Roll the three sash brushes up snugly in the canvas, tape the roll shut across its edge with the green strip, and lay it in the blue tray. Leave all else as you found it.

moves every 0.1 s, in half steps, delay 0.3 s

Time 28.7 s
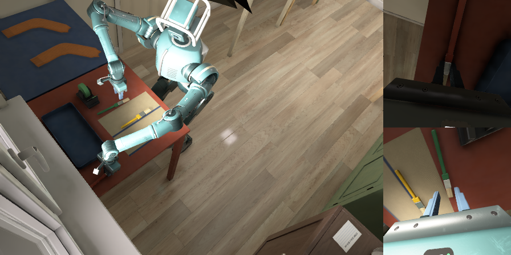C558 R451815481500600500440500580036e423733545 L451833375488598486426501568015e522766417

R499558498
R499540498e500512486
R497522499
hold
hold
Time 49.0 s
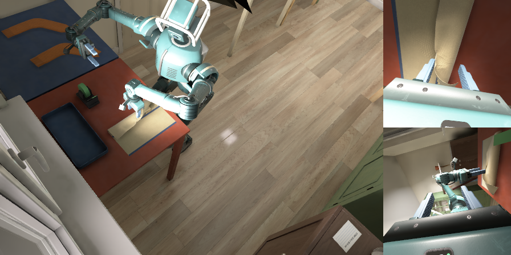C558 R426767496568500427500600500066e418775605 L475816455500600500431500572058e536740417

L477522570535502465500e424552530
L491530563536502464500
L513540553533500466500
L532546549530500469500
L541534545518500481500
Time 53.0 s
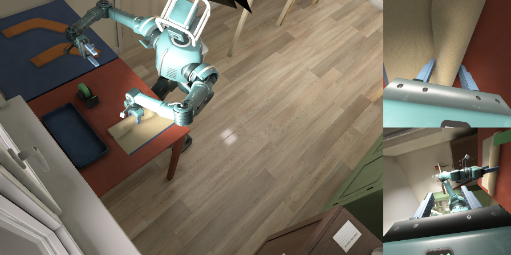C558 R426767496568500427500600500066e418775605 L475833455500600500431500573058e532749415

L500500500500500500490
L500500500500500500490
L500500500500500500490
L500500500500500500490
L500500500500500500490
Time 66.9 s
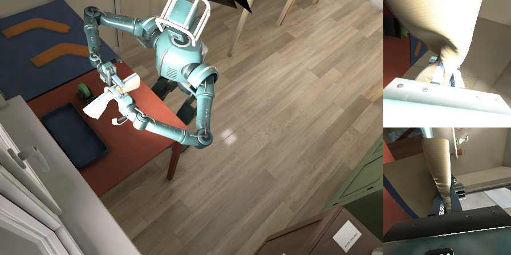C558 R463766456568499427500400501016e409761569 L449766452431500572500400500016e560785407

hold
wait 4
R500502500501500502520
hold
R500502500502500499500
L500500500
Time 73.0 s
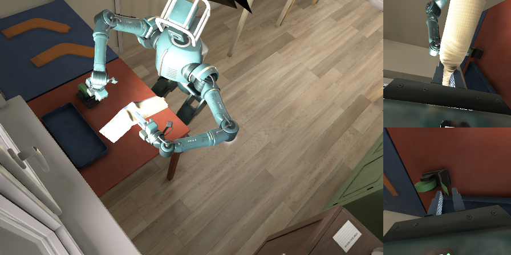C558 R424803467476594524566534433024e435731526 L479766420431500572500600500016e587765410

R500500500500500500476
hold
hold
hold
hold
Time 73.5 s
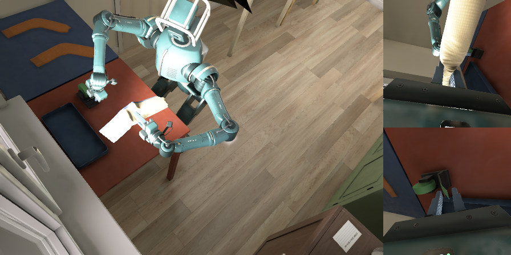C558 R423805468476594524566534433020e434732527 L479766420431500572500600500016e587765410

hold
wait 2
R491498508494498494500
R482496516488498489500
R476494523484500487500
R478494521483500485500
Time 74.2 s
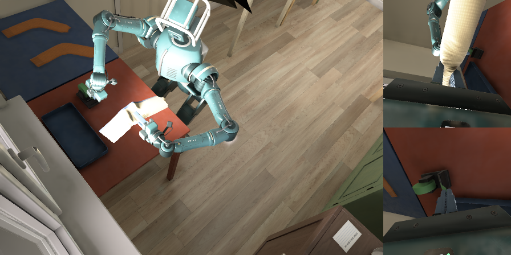C558 R423805468476594525566534433002e434732527 L479766420431500572500600500016e587765410

R480494520481500482500
R478490521481500479500
R476480525484500482500
R476464525487500487500
R483438518492500491500
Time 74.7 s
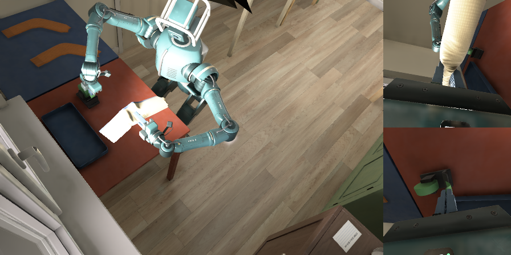C558 R418804473489599510570515430002e425732541 L479766420431500572500600500016e587765410

R494420509495494496500
R516418492491466494500
R539426479486438490500
R549442473479422490500e499500503 L500500500
R552458471476416492500e495508503
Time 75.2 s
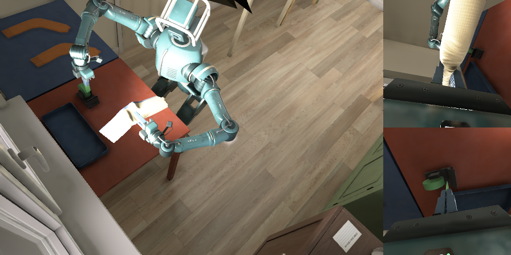C558 R413791478500600499572499430002e422731553 L479766420431500572500600500016e587765410

R554466469472414494500e491514501
R554470469469414496500e488518500
R554468469467416500500
R554466469463418502500
R554468469461418506500
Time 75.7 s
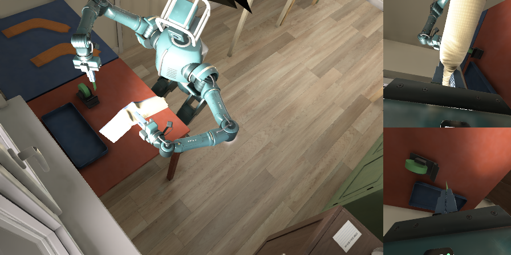C558 R425776471514598484599485495002e421732554 L479766420431500572500600500016e587765410

R552468471458420508500
R554466469456422512500
R554466469452424515500e495516489
R551466469450426516500
R552464471448428519500
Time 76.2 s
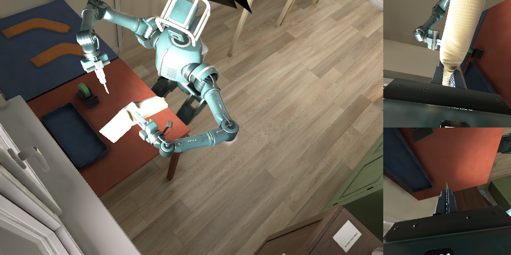C558 R440768463529590468573500568002e418737553 L479766420431500572500600500016e587765410

R552464471446432523500
R554466469443434523500
R556468466439436523500
R559470462432442520500
R559478459431456512500e490546485
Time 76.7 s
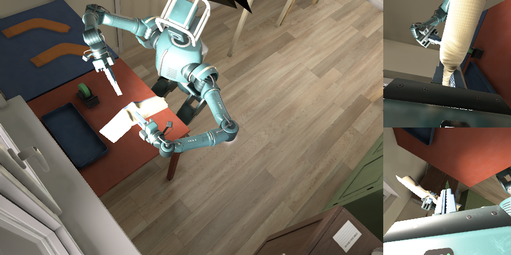C558 R454758454542577453511547587002e417743548 L479766420431500572500600500016e587765410

R555488457435470499500
R550500456444484484500
R542510458456494474500
R530512466467500471500
R522508476476502478500
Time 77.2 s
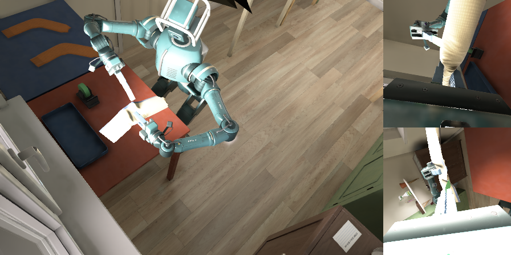C558 R470751443559550436470587540002e415755543 L479766420431500572500600500016e587765410

R511504488487500487500
R505502497
hold
hold
hold
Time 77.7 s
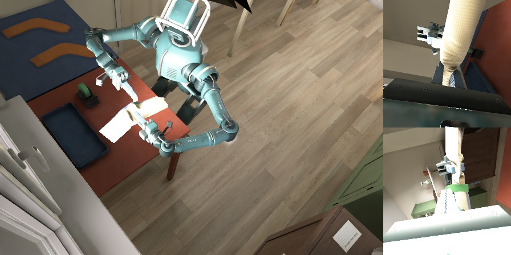C558 R478754435567518428488598513002e414772539 L479766420431500572500600500016e587765410

R495490503
R491480508499500498500
R493474507495500496500
R498474504491500494500
R504478495489500490500
R509482492491500489500
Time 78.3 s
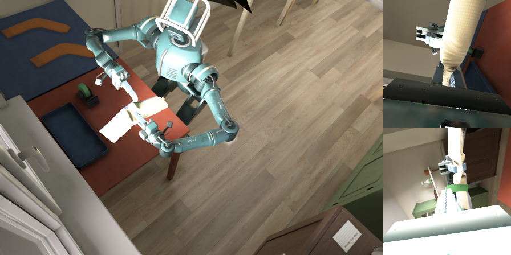C558 R477752436567517428488599513002e414772540 L479766420431500572500600500016e587765410

hold
R502498499
hold
hold
hold
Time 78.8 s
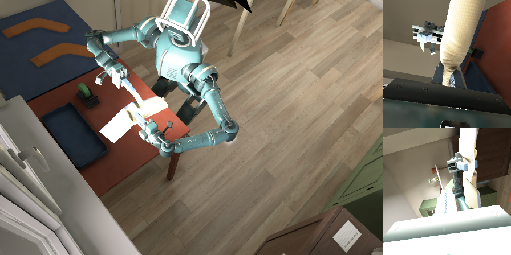C558 R478747435568508427495600506002e415774538 L479766420431500572500600500016e587765410

hold
hold
hold
R498514501502500503500
R497528502507500507500
R495534503511500510500
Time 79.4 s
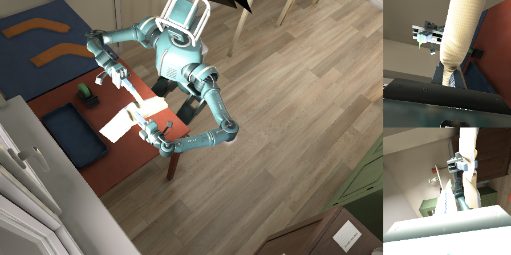C558 R478747435568508427495600506002e415774538 L479766420431500572500600500016e587765410

R496532505508500509500
R498534504506500506500
R498536501501500502500
R498534501495500496500
R498532501490500492500
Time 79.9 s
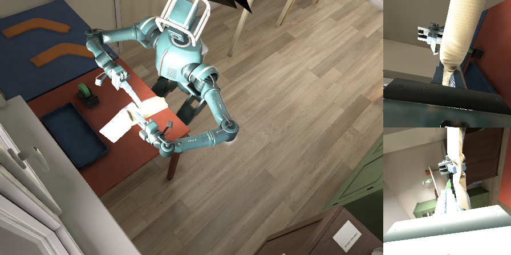C558 R477754436567517428489599512002e414773540 L479766420431500572500600500016e587765410

R497532502487500487500
R498534501485500484500
R499534498485500484500
R502530496484500487515
R503518498490500492500
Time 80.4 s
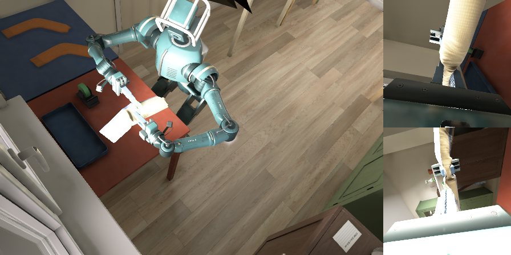C558 R477763437568507427495600505002e414784542 L479766420431500572500600500016e587765410

R502506499e502508503
hold
R497500502
R487494516504500502500
R475486528505500504500
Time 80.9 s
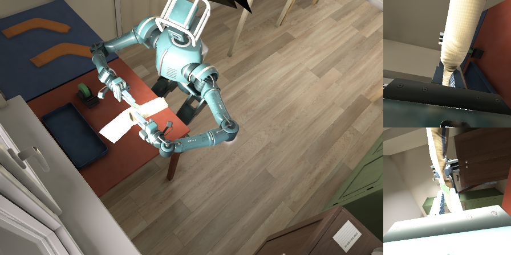C558 R477768436568495427503600496017e418798543 L479766420431500572500600500016e587765410

R471478533506500506500
R475472528507500507500
R487480516
hold
hold
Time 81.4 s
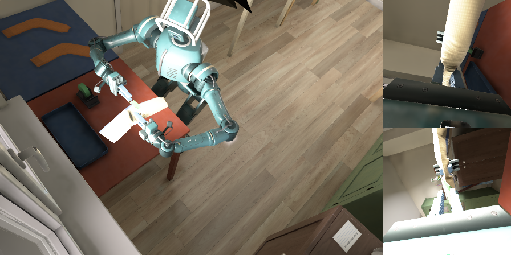C558 R472765442568500426500600500017e415794548 L479766420431500572500600500016e587765410

hold
hold
R509480492502500503500
R518462484506500506500
R522456479509500506500
R519460478510500508500
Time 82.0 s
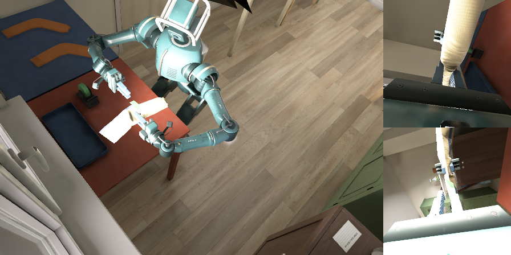C558 R471763443568502427499600501017e413791549 L479766420431500572500600500016e587765410

R526472474507500507500
R533488466503500505504
R537504462500500500500
R534512464498500497514
R523522473495500496500
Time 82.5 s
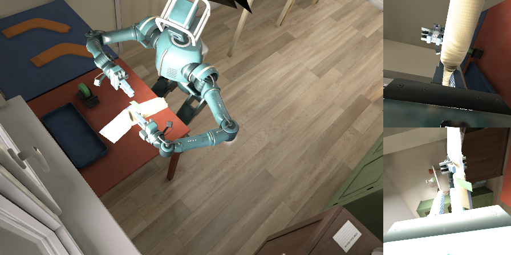C558 R476753437568511427493599508017e414777541 L479766420431500572500600500016e587765410

R515526483494500494515
R510526489493502493500
R507524493493502493512
R507520493494500494500
R508516490494500494500e509524492
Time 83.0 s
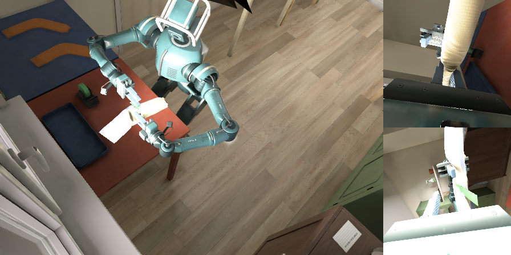C558 R484757429568508427495600506041e418779533 L479766420431500572500600500016e587765410

R508516490
R506518494
R505514497
R504512495
R510506489
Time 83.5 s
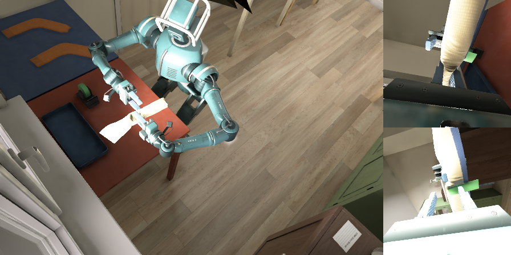C558 R486763426568500426500600500053e420787532 L479766420431500572500600500016e587765410

R513498484
R518494481
R520494480
R519498478
R520504480498500501487
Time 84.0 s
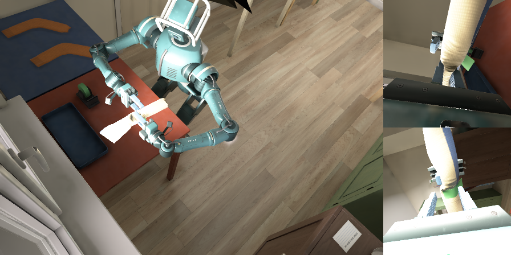C558 R488765424568500426500600501053e421788529 L479766420431500572500600500016e587765410

R513508487
R504508495
R500504500
hold
hold
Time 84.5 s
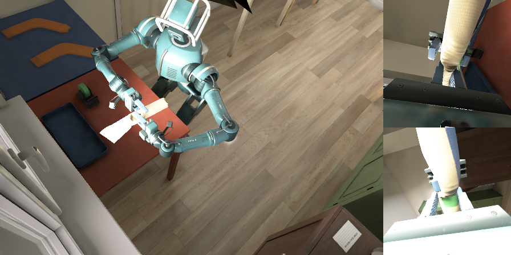C558 R493766419568501426499600500040e424787524 L479766420431500572500600500016e587765410

R500500500500500500490
R500500500500500500490
R500498500500500500490
R500498500500500500490
R500498500500500500490
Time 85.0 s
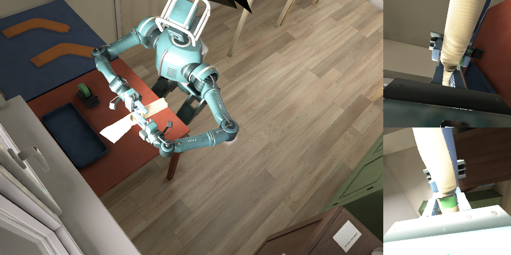C558 R493766419568500426500600500034e425788524 L479766420431500572500600500016e587765410

R500498500499500498490
R500498500499500498518
R500498500500500500500
hold
hold
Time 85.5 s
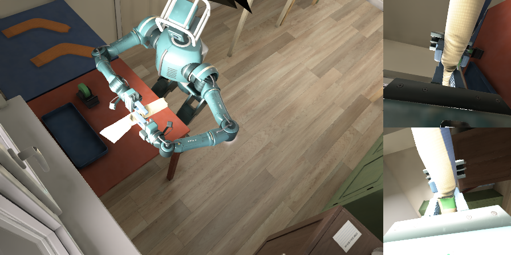C558 R493766419568500426500600500033e425788524 L479766420431500572500600500016e587765410

R497502502
R485502517
R470500534
R453500549
R444500560500500500503
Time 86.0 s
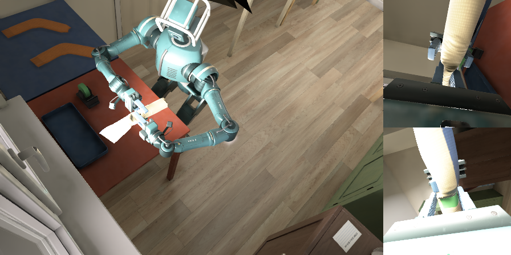C558 R492766419568500427500600500050e424788524 L479766420431500572500600500016e587765410

R446500559
R453500549e478512555
R474500529
hold
hold
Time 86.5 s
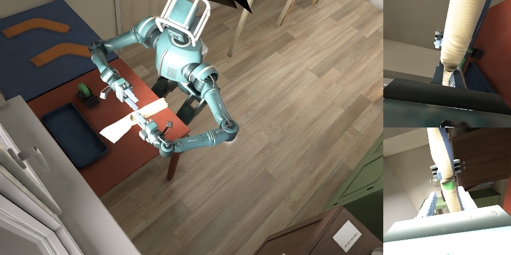C558 R479766434567500426500600500053e417792538 L479766420431500572500600500016e587765410

hold
R488492522 L487502499490504495500
R478482547 L475506498478508488500
R469474566 L461510499466514481500
R469474570 L455512496460520479500
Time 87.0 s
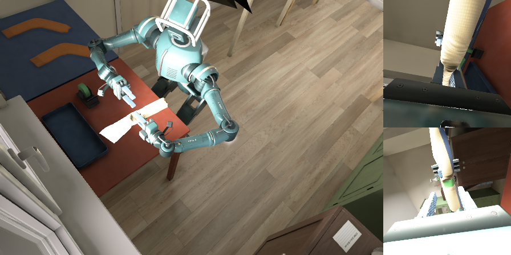C558 R477766436568500426500600500053e416792542 L479766420431501573500600499016e587765410

R472476564 L451512494457524478500e400446496
R478482547 L450512492458526480500e393446505
R489488527 L447514492457528482500e383452514
L442520492454530485500
R500500500 L433524496447534492500
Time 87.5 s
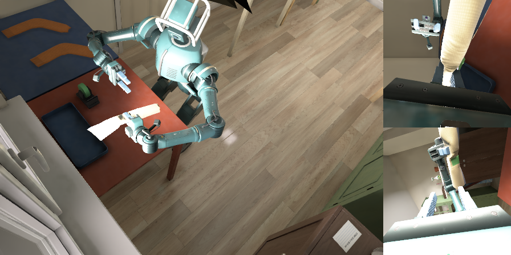C558 R469759453567500426500600500053e412791557 L468769419448538577514592464016e568756407

L423530500442538499500
L416536503438538507500
L410542504433540515500
L407544508432542520500
L407546508434540524500
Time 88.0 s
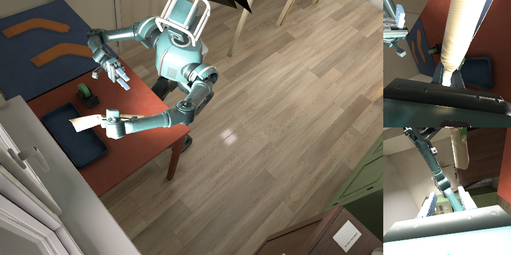C558 R469759455568500426500600500053e411791560 L450775418475575561502563422016e534746416

L409544507433540525500
L410544509432542520500
L409542511432542516500
L411544510431542512500
L417552509435538507500
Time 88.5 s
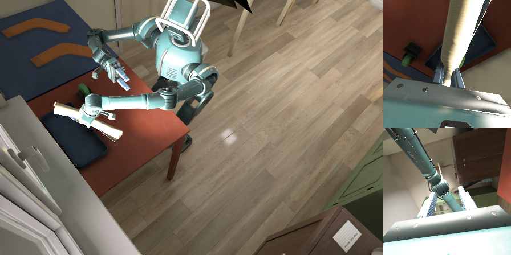C558 R469759455568500426500600500053e411791560 L426787419474595515461503408016e513743430

L429560508445532503500
L456568505465520501500
L481566500485508503500
L496542498
hold
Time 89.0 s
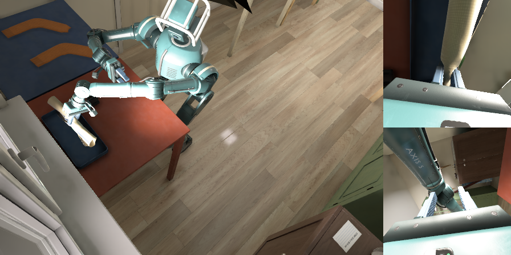C558 R468759455568500426500600500053e411791560 L404801423466590471434456439016e499748446

L503500501
hold
hold
hold
hold
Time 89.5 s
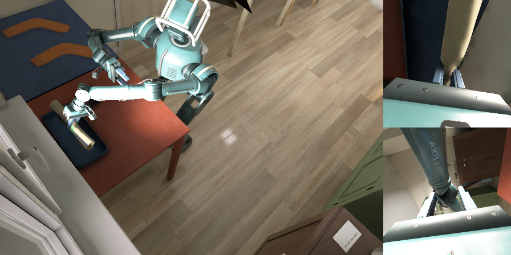C558 R469759455568500426500600500053e411791560 L403808422465588469434453442016e497752446

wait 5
L498504501
L496532505
L495562510e491536497
L496572512e495544492
L501566509500502500500e497534492
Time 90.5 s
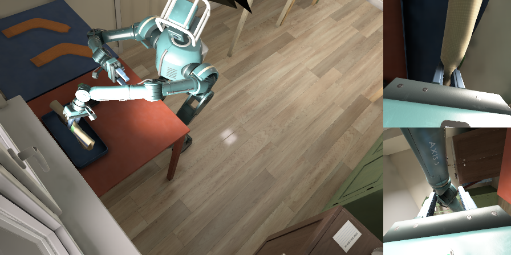C558 R469759455568500426500600500053e411791560 L403808422465588469434453441016e497752446

L510550512
L517534515
L517524515
L515520512
L510512508
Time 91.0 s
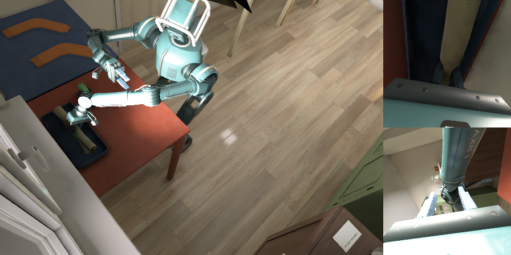C558 R469759455568500426500600500053e411791560 L403825425464588469433453442016e497760444

hold
hold
hold
hold
L500500500500500500511
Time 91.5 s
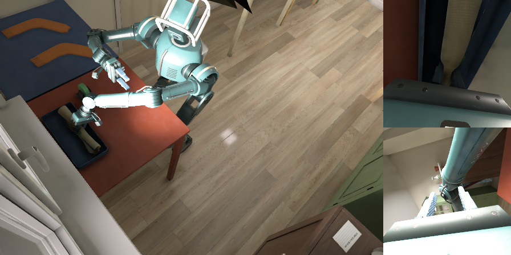C558 R469759455568500426500600500053e411791560 L407829428464588469433453442016e498758442

hold
hold
hold
L502492503
L508476509
L515462512
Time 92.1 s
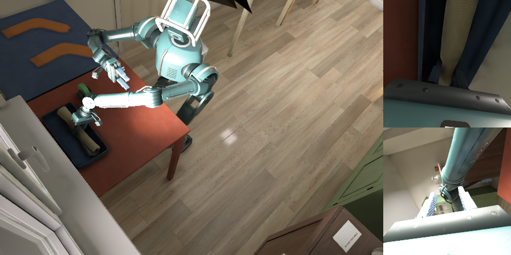C558 R469759455568500426500600500053e411791560 L407829428464588469433453442027e498759442

L516458513
L513450513
L513434513
L515420512
L515414512
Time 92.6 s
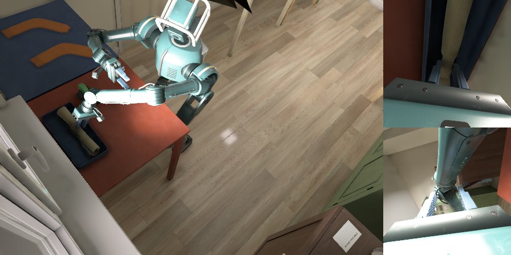C558 R469759455568500426500600500053e411791560 L409821430464588469433453442027e501752441

L512422511
L509438511
L506460506
L504482502
hold
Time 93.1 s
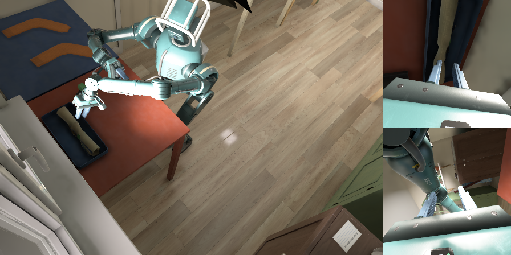C558 R469759455568500426500600500053e411791560 L413800434464588469434453442027e506740440

hold
hold
hold
hold
hold
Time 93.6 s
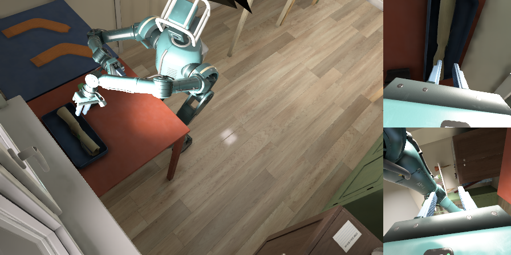C558 R469759455568500426500600500053e411791560 L414797434464588469434453442027e507738441

hold
hold
hold
hold
hold
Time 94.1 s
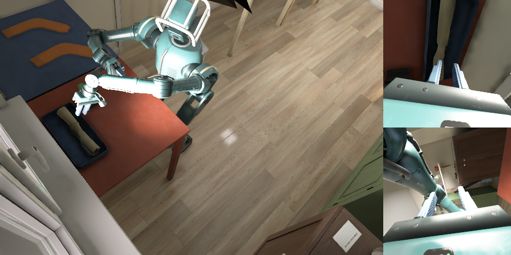C558 R469759455568500426500600500053e411791560 L414797434464588469434453442027e507738441

done
